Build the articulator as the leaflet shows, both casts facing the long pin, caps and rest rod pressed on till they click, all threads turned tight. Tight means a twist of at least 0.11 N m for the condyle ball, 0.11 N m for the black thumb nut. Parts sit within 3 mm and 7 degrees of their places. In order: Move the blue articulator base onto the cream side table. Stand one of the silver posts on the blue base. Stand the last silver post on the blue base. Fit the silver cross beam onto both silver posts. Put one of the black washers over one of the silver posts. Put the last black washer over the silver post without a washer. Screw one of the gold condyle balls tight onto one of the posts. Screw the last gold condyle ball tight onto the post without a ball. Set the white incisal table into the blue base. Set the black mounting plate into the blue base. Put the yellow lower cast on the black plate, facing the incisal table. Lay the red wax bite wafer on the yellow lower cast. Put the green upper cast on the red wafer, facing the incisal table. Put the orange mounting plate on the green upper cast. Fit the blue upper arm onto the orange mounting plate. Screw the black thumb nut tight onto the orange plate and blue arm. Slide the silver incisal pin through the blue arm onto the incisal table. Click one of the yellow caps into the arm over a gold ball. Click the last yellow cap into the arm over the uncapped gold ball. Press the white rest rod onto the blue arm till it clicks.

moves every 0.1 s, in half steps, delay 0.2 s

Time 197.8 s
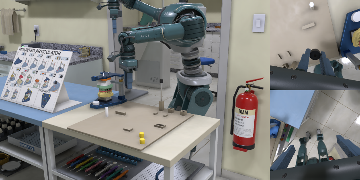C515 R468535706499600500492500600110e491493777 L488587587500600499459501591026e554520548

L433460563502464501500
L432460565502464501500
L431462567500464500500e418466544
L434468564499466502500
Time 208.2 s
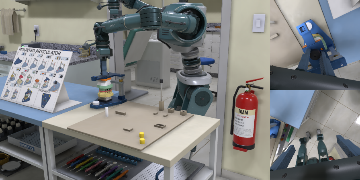C515 R468535706499600500492500600110e491493777 L460579614500600499480501598026e514512565

L500506500500608500500
L501506498500608500500e503504497
L501506498500608500500
L500506500500608500500
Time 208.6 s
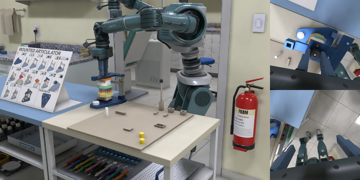C515 R468535706499600500492500600110e491493777 L460579614500600500556500583026e514512564

L500506500500608500500e500500500
L500506500500606500500
L500506500500606500500
L500506500500608500500
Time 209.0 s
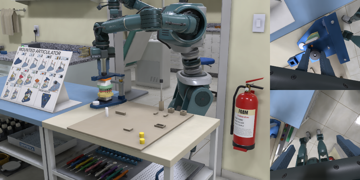C515 R468535706499600500492500600110e491493777 L460579614500600500598500520026e515513564

L501506498500608500500e500500500
L501506498500608500500
L500506500500608500500
L500506500500608500500
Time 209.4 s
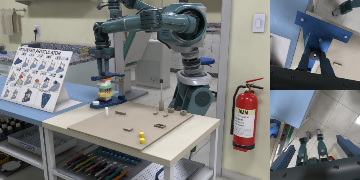C515 R468535706499600500492500600110e491493777 L460580614500600500583500445026e514513564

L500506500500606500500e503502497
L501506498502608501500
L501506498500608500500
L500506500500608500500e500500500
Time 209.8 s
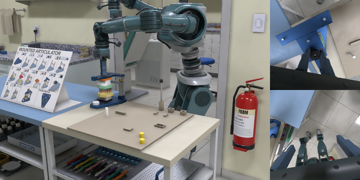C515 R468535706499600500492500600110e491493777 L460580614500600500520500402026e514514564

L500506500500600500500
L500504500500564500500
L501500498500526500510
hold
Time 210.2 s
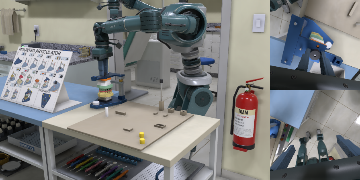C515 R468535706499600500492500600110e491493777 L460580614500600500450500414026e514514564

L500500500
hold
L499500502500492500500
L500500500500456500500
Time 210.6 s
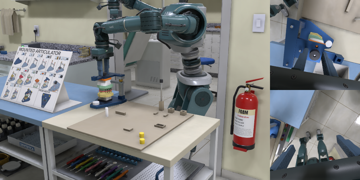C515 R468535706499600500492500600110e491493777 L460580614501600500445500416036e515515564

L500500500500418500500
L500500500500398500500e502494499
L500500500500394500500
L500500500500394500500
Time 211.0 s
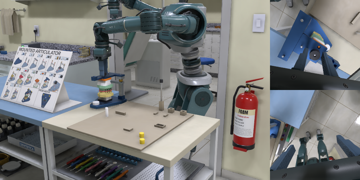C515 R468535706499600500492500600110e491493777 L460580614500600500483500402036e515515564

L502502501501394498500e500498500
L500500500501392498500
L500500500500394500500
L500500500498394499500e497494503
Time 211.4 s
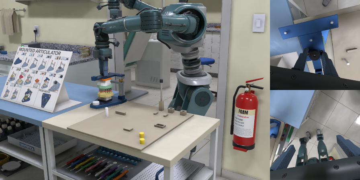C515 R468535706499600500492500600110e491493777 L460580614500600500558500418036e515514564

L500500500498392499500
L500500500500394500500
L500500500500396500500e502496499
L500500500500394500500
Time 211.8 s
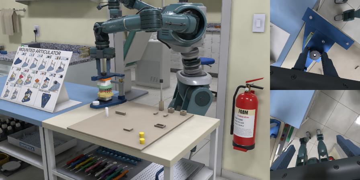C515 R468535706499600500492500600110e491493777 L460580614500600500599500483036e515513564

L499500502500394500500
L500500500501394498500e497494503
L500500500501394498500
L500500500500394500500
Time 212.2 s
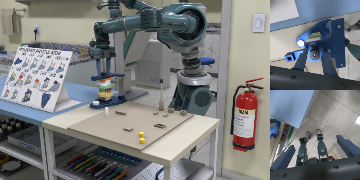C515 R468535706499600500492500600110e491493777 L460580614500600500582500557036e515513564

L500500500500394500500
L500500500500392500500e499492502
L500500500500392500500
L500500500500394500500
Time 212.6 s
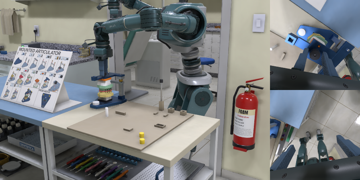C515 R468535706499600500492500600110e491493777 L460580614500600500517500599036e515512564

L501500498500394500500
L501500498501394498500e499494502
L500500500501394498500
L499500502500394500500
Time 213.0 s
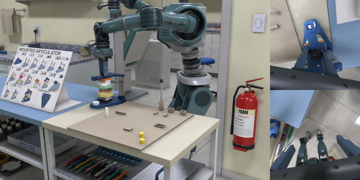C515 R468535706499600500492500600110e491493777 L460580614500600499442500582036e515512565

L500500500500394500500e499492502
L500500500500394500500
L500500500500402500500
L500500500500438500500
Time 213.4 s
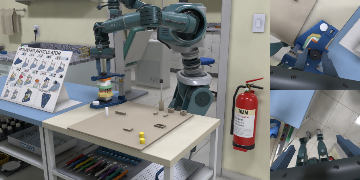C515 R468535706499600500492500600110e491493777 L460580614500600500401500517036e514510565

hold
L500500500
hold
L500500500500500500494
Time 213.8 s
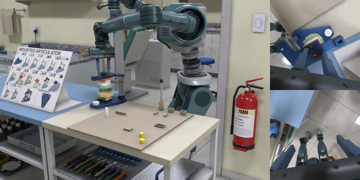C515 R468535706499600500492500600110e491493777 L460580614500600500402500480036e514510565

hold
hold
L500500500500500500494
hold
L500500500500500500494
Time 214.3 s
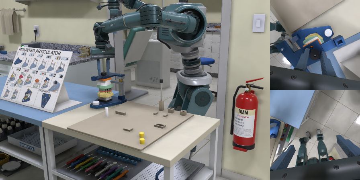C515 R468535706499600500492500600110e491493777 L460580614500600500402500480026e514510565

hold
L500500500500500500494
hold
L500504500
L500506500500508500500
L500506500500544500500
L500506500500584500500e500500500
L500506500500604500500
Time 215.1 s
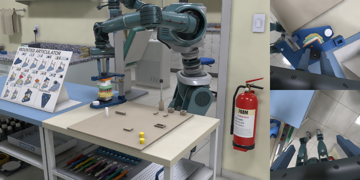C515 R468535706499600500492500600110e491493777 L460580614500600500402500482026e514510565

L502506501500606500500
L500506500500606500500
L500506500500608500500e501506498
L500506500500608500500
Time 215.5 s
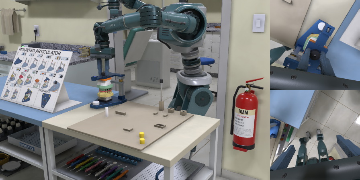C515 R468535706499600500492500600110e491493777 L460580614500600499412500547026e514511565

L502506499500608500500e500502500
L502506499500608500500
L501506498500606500500
L501506498500608500500e500500500
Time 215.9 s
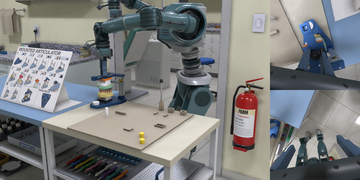C515 R468535706499600500492500600110e491493777 L460580614500600499471500596026e514511565

L501506498500608500500
L502506501500608500500
L502506501498606499500
L501506498500608500500e498506501
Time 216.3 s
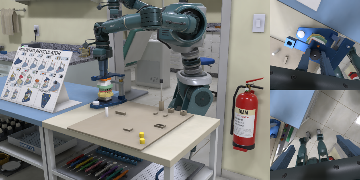C515 R468535706499600500492500600110e491493777 L460580614499600500548500588026e515512564

L501506498500608500500
L501506498500608500500
L501506498500608500500e500500500
L501506498500608500500
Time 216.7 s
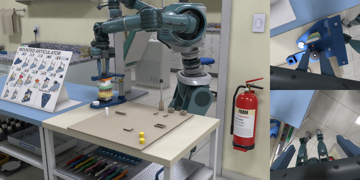C515 R468535706499600500492500600110e491493777 L460580614500600500596500529026e515513564

L500506500499608502500
L500506500499608502500e498504501
L501506498500608500500
L501506498500608500500
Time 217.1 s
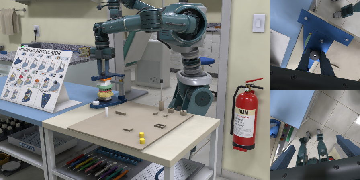C515 R468535706499600500492500600110e491493777 L460580614500600500588500453026e515514564

L501506498500608500500e500502500
L500506500500608500500
L500506500500608500500
L500506500500608500500e500500500
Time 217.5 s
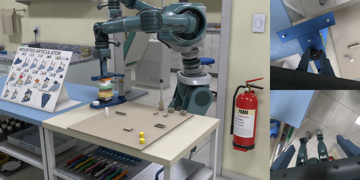C515 R468535706499600500492500600110e491493777 L460580614501600500529500404026e515514564

L500506500502600501500
L500504500500564500500
L500500500500524500510
hold
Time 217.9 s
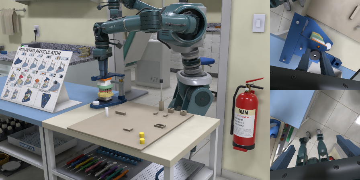C515 R468535706499600500492500600110e491493777 L460580614501600500454500411026e514514564

hold
hold
L500500500500494500500
L500500500500458500500
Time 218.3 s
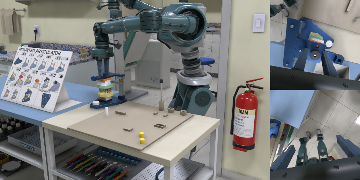C515 R468535706499600500492500600110e491493777 L460580614501600500445500416036e514514564

L500500500500418500500
L500500500500398500500e500498500
L500500500500394500500
L500500500500394500500e499490502
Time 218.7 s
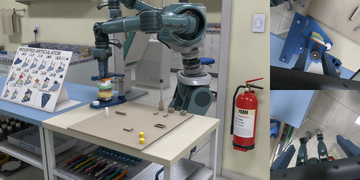C515 R468535706499600500492500600110e491493777 L460580614501600500473500404036e515515564

L500500500500392500500
L500500500500394500500
L500500500501394498500
L500500500501394498500e497496503
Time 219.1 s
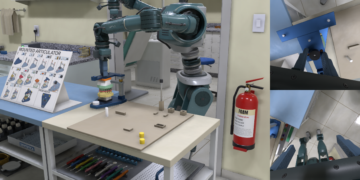C515 R468536706499600500492500600110e491493777 L460580614500600500549500413036e515513564

L500500500498394499500
L500500500498394499500
L500500500500394500500e500498500
L500500500500394500500
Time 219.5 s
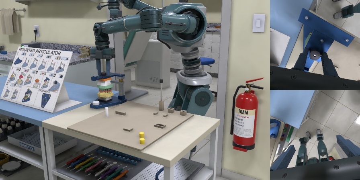C515 R468535706499600500492500600110e491493777 L460580614500600500596500473036e515513564

L500500500500392500500e502494499
L500502500500394500500
L500500500500394500500
L500500500501394498500e497494503
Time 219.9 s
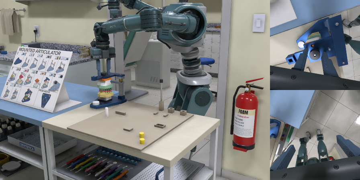C515 R468535706499600500492500600110e491493777 L460580614500600500587500549036e515513564

L500500500501394498500
L500500500500394500500
L500500500500394500500e502496499
L500500500500394500500
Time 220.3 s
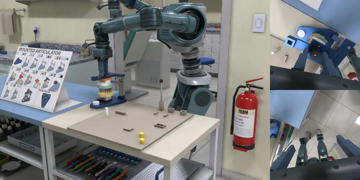C515 R468535706499600500492500600110e491493777 L460580614500600500527500596036e514512565

L500500500500394500500
L500500500500394500500e499494502
L500500500500400500500
L500500500500436500500
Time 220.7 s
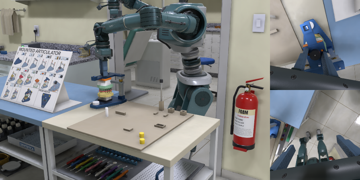C515 R468535706499600500492500600110e491493777 L460580614500600499451501587036e514511565

hold
hold
hold
L500500500500500500494
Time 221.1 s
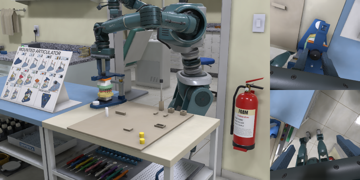C515 R468535706499600500492500600110e491493777 L460580614500600499416501555036e514511565

hold
L500500500500500500494
L500500500500500500494
L500500500500500500494
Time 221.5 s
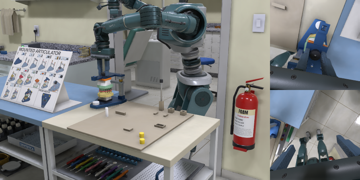C515 R468535706499600500492500600110e491493777 L460580614500600499416500555027e514511565

hold
L500500500500500500494
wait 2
L500504500
L500506500500524500500
L500506500500564500500
L500506500500594500500e503502497
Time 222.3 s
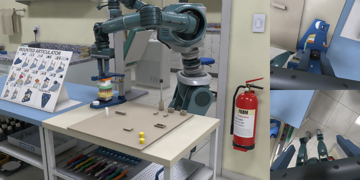C515 R468535706499600500492500600110e491493777 L460580614500600499416501555026e514511565

L500506500500604500500
L500506500500606500500
L500506500500606500500e501506498
L500506500500606500500
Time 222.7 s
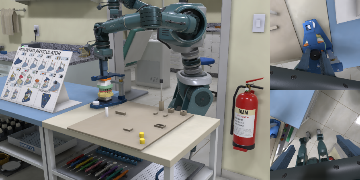C515 R468535706499600500492500600110e491493777 L460580614500600499461501592026e514511565

L500506500500606500500e500502500
L501506498500606500500
L500506500500606500500
L500506500500606500500e498502501
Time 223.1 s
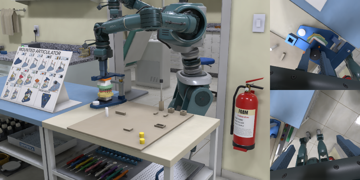C515 R468536706499600500492500600110e491493777 L460580614499600500536501593026e514512565

L500506500500606500500
L500506500500606500500
L501506498500606500500e500504500
L502506499500608500500
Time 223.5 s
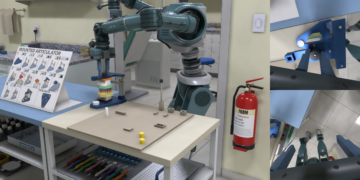C515 R468535706499600500492500600110e491493777 L460580614500600500591500541026e515513564

L502506501500606500500
L500506500500590500500
L500504500500566500500e500498500
L502504501500548500500
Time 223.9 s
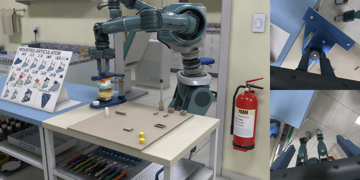C515 R468535706499600500492500600110e491493777 L460580614500600500594500466026e515514564

L502504501500542500500
L501504498500540500500
L500504500500540500500
L502502501500532500500
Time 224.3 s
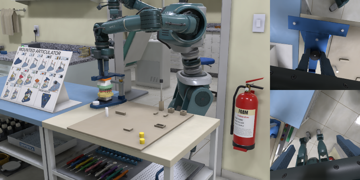C515 R468535706499600500492500600110e491493777 L460580614500600500573500432026e515514564

L502502501500518500500
hold
hold
L501502498500526500500
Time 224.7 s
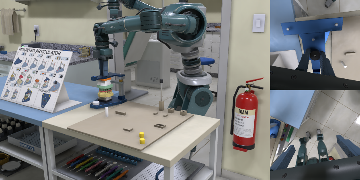C515 R468535706499600500492500600110e491493777 L460580614500600500557500418026e515514564

L501502498500552500500e500500500
L500502500500564500500
L500502500500562500500
L500502500500538500504
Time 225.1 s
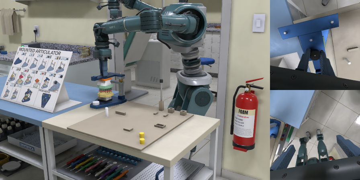C515 R468535706499600500492500600110e491493777 L460580614500600500541500409026e515514564

L500502500500514500500
hold
hold
hold
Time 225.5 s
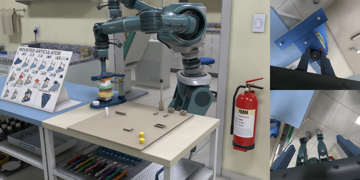C515 R468535706499600500492500600110e491493777 L460580614501600500514500401026e514515564

L500502500500500500504
hold
hold
L501502498500498500500
L502502499500494500500
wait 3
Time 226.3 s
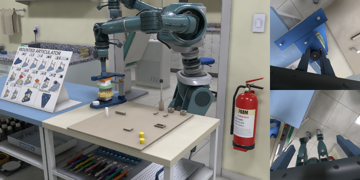C515 R468535706499600500492500600110e491493777 L460580614501600500514500401026e515515564

hold
L502500501500498500510
L502500501500498500509
L500500500
hold
